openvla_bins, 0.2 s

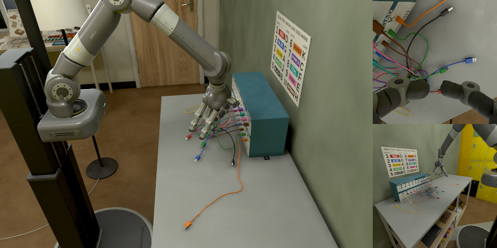R 135 -24 1235, 10 67 73, -74 55 -40, 13, tips 0 -19 157, 30 124 157, 0 17 160, -30 125 157. Base. Camera 893, -5 -83 -55

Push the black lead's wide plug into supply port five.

126 136 127 138 145 150 22 128 128 128 128 128 128 128 128 128 128 128 128 128 128 128
